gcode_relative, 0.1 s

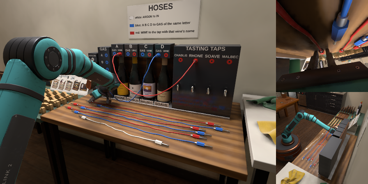R 932 332 16, 3 77 -64, -100 4 0, 25. Camera 99 -403 427, 86 41 -32, 42 -91 -3

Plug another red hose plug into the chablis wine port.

G4 P0
